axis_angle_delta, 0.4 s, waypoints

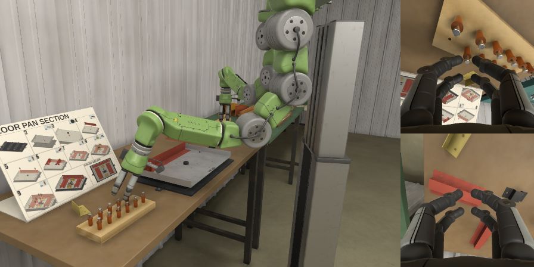R 285 -550 970, 0 0 -100, 6 100 0, 12, tips 18 -14 147, 18 14 146, -18 14 147, -18 -14 147. L 561 318 916, 41 5 -91, -12 99 -1, 14, tips 19 15 146, 18 -15 146, -18 -15 146, -18 15 147. Base. Camera 212 1151 1352, 12 -96 -27, -99 -13 2

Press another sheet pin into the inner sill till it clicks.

right position: 0.0 0.0 0.0; rotation: 0.94 -0.08 0.33 0.4; gripper: 1.3; thumb: 0.0 0.0 0.0; index: 0.0 0.0 0.0; middle: 0.0 0.1 -0.1; ring: 0.0 0.0 0.0
left position: 0.0 -0.1 -0.1; rotation: 0.90 -0.43 -0.03 0.8; gripper: 0.5; thumb: 0.0 -0.6 0.0; index: 0.0 0.5 0.0; middle: 0.0 0.6 0.0; ring: 0.0 -0.6 0.0
base: 0.0 0.0 0.0
